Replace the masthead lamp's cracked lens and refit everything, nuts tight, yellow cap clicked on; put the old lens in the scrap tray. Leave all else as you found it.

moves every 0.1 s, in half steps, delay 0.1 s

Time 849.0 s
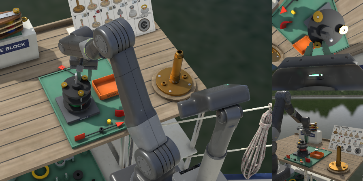C549 R477856568500600500403500524031e507736504

R503498499500622500500
R501500498500620500500
R501498498500620500500
R501498498500620500500
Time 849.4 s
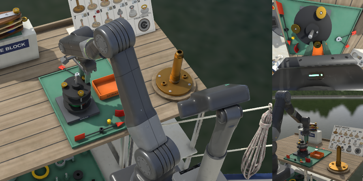C549 R477856568500600500468500595031e507737504

R501498498499614502469
R501500498499572502500
R501500498500526500500
R501498498
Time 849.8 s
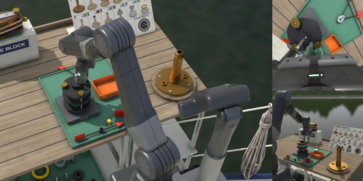C549 R477856568500600500522500598031e507737505

hold
hold
R501498498500492500500
R501498498500450500500
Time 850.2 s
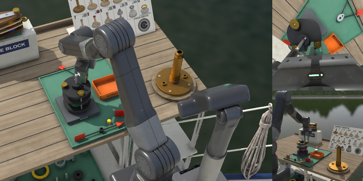C549 R477856568500600500520500598024e507737504

R501496498500406500500
R503496499500384500500
R503496499500380500500
R503494499500378500500
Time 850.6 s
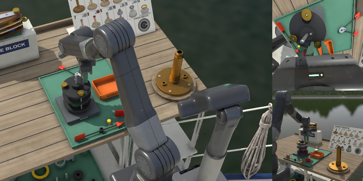C549 R477856568500600500445500584024e507737504

R503494499500378500500
R502494501500380500500
R502492501502380501500
R501494498502378501500
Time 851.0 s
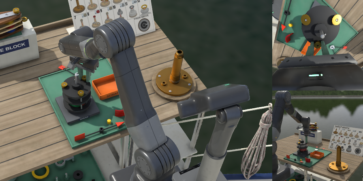C549 R477855568500600500400500509024e507736504

R501496498503386499500
R501498498501428498500
R501498498500474500500
hold
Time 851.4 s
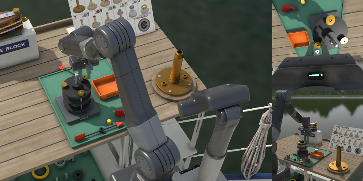C549 R477855568500600500410500456024e507736504

hold
R501478498
R503460495500506500500
R512452474500532500500
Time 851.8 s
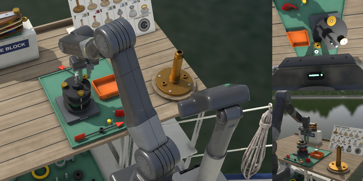C549 R477851568500600500409500458024e508734502

R522460452500562500500
R532476433500588500500
R536496423500604500500
R534514426499612502500
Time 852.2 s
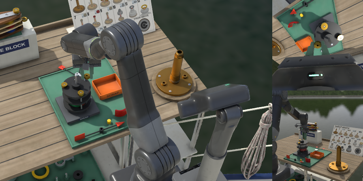C549 R482846557500600501400500506024e515727492

R531528434499614502500
R526542445498614499500
R522550452498614499500
R518556462500614500500
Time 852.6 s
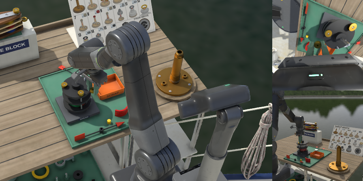C549 R488853544500600500438500578024e515726489

R516560468500614500500
R513566473499614502500
R510572478499616502500
R508576484500616500500
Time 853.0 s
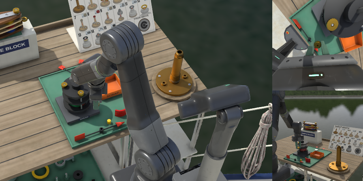C549 R491869537500600500528500596024e509730494

R506582487500612500500
R504582491500600500500
R503576495500582500500
R502556497500550500500
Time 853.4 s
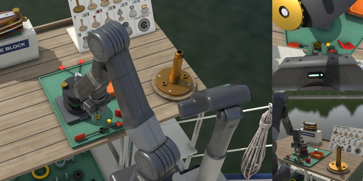C549 R492886535501600500585500552024e498741504

R502536497
R501516498
hold
R503500499
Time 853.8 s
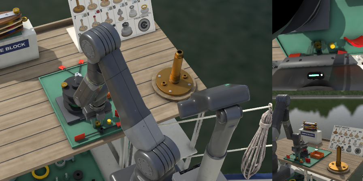C549 R492891535500600500589500545024e496744507

hold
R503500499502500501510
hold
hold
hold
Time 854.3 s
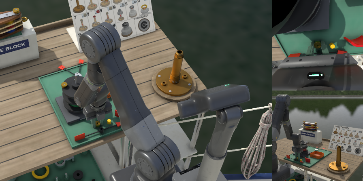C549 R492891535500600500589500545024e496744507

hold
hold
R501496498
R501478498
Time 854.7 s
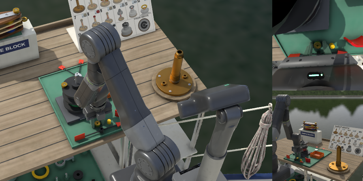C549 R492891535500600500589500545034e496744507

R501456498500506500500
R500432500499540502500
R500416500499576502500
R499414502500596500500
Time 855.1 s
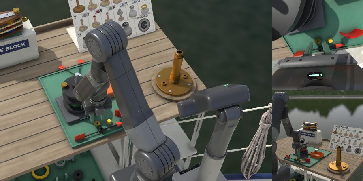C549 R492876536499600500600501509034e504735499

R496420502498602499500
R492428505500604500500
R491432506500606500500
R490434508500606500500
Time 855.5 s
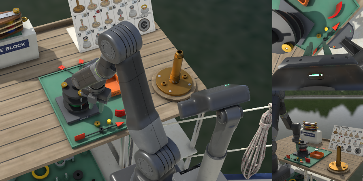C549 R490860537500600500577500436034e513727489

R486436510499606502500
R480438513499604502500
R472442520500604500500
R460454529500606500500
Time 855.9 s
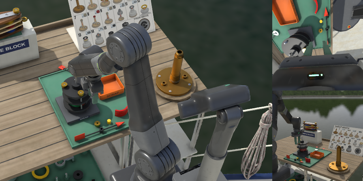C549 R486849540500600500520500402034e518724484

R451474535500604500500
R450506537500592500500
R456534531500578500500
R475544517500546500500
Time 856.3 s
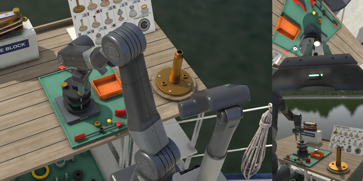C549 R474850548501600500450500414034e511728489

R494542506502516501500
R503530499
R504518498499500502466
R501510498
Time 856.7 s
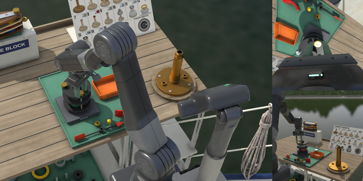C549 R474856548500600500447500415034e507730493

R501502498500500500500
R501498498
hold
hold
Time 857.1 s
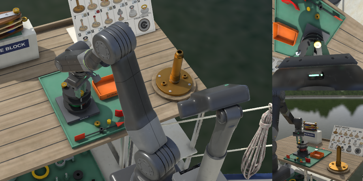C549 R474857548500600500447500415023e507731493

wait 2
R503498499500450500500
R503498499500400500500
R503498499500380500500
R503498499502378501500
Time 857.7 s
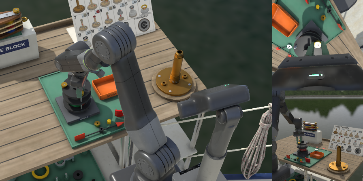C549 R474857548500600500502500400023e507731493

R503498499502378501500
R503498499502378501500
R503498499502378501500
R502498501502380501500
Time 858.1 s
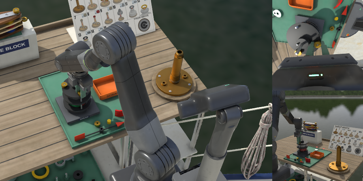C549 R474857548500600500586500449023e507731493

R502498501502380501500
R502498501502378501500
R502498501502378501500
R502498501502378501500
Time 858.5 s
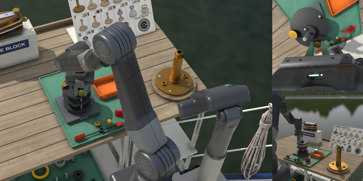C549 R474857548500600500597500525023e507731493

R500498500502378501500
R500498500502378501500
R500498500502378501500
R500498500502380501500
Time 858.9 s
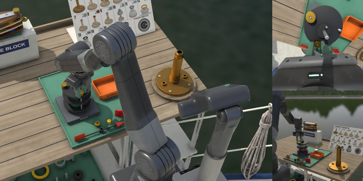C549 R475857548501600500541500591023e507731493

R500498500502380501500
R500498500502378501500
R500498500502378501500
R498498499500378500500
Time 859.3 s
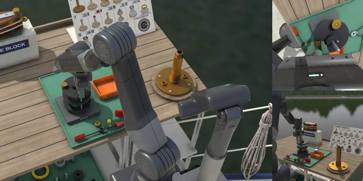C549 R475856548500600500445500583023e507731493

R498498499500378500500
R499498497500378500500
R499498497500380500500
R501498498500380500500
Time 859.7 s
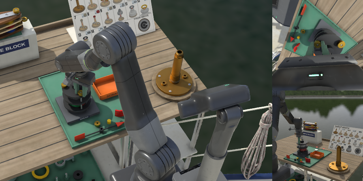C549 R474856548500600500400500509023e507731493

R501498498500378500500
R501498498500386500500
R501498498500428500500
hold
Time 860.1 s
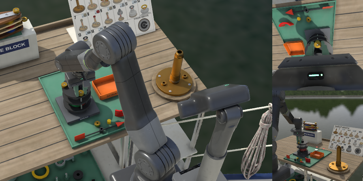C549 R474856548500600500415500447023e507731493

R501498498500496500500
hold
R501498498500500500510
R501498498500500500508
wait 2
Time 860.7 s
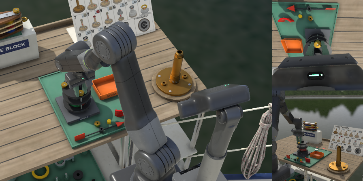C549 R474856548500600500416500446029e507731493

hold
hold
R504498498500508500500
R504498498500550500500
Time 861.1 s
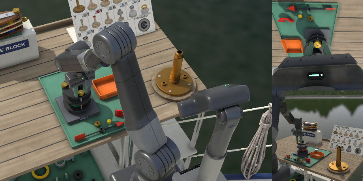C549 R474856548500600500415500448031e507731493

R501500498500596500500
R501500498500616500500
R501498498500620500500
R501498498500622500500
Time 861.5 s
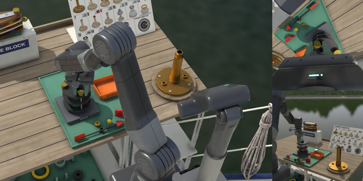C549 R474856548500600500406500534031e507731493

R501498498500622500500
R501498498500620500500
R503498499502620501500
R503498499502622501500
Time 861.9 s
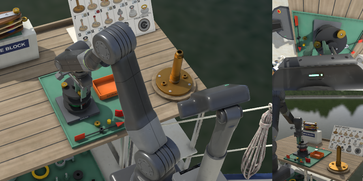C549 R474856548500600500457500590031e507731493

R502500497499622502500
R502500497499622502500
R503498499500622500500
R501498498500620500500
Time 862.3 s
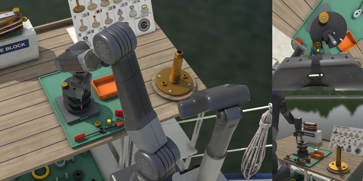C549 R474856548500600500544500590031e507731493

R501498498499620502500
R501500498499622502500
R503498499500622500500
R501498498500622500500
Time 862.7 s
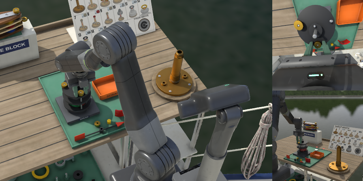C549 R474856548500600500599500510031e507731493

R501498498499620502500
R501498498499620502500
R503500499500622500500
R503500499500622500500
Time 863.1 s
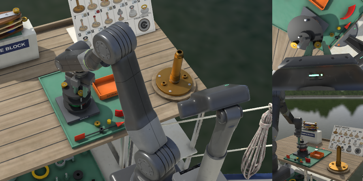C549 R474856548500600500578500437031e507731493

R501498498500622500500
R501498498500622500500
R501498498500620500500
R501498498501620503500
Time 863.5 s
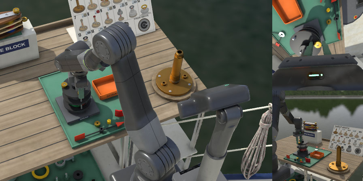C549 R474856548501600500499500400031e507731493

R501498498502614501469
R504498498500572500500
R504500498500526500500
hold
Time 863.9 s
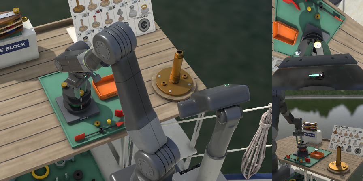C549 R474856548500600500447500415024e507731493

R501498498
hold
R501498498500492500500
R501498498500450500500
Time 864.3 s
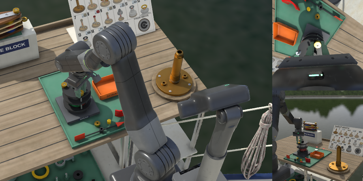C549 R474856548500600500449500414023e507731493

R501498498500404500500
R501498498500384500500
R501498498500380500500
R503498499500378500500
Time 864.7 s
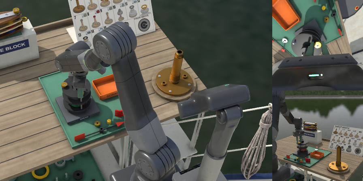C549 R474856548500600500524500403023e507731493

R503498499500378500500
R503498499500378500500
R500498500502378501500
R500498500502380501500
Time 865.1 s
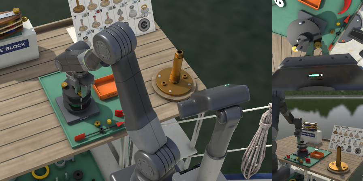C549 R474856548500600500595500469023e507731493

R500498500502380501500
R500498500502378501500
R500498500502378501500
R500498500502378501500
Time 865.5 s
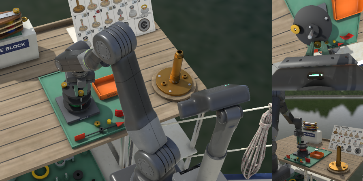C549 R474856548500600500583500555023e507731493

R500498500502378501500
R500498500502378501500
R500498500502380501500
R500498500502380501500
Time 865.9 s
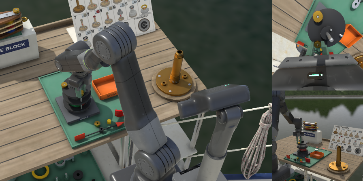C549 R474856548500600500509500600023e507731493

R500498500502378501500
R500498500502378501500
R500498500502378501500
R500498500502378501500
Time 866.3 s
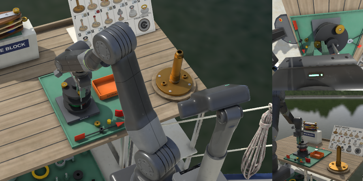C549 R474856548500600500435500576023e507731493

R501498498500378500500
R501498498500380500500
R501498498500380500500
R501498498500378500500
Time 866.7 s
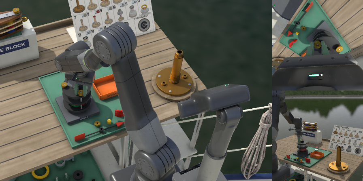C549 R474856548500600500400500498023e507731493

R501498498500386500500
R501498498500428500500
hold
R501498498500496500500
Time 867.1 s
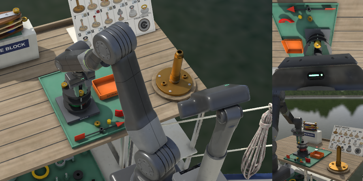C549 R474856548500600500416500446023e507731493

hold
R501498498500500500510
R501498498500500500508
hold
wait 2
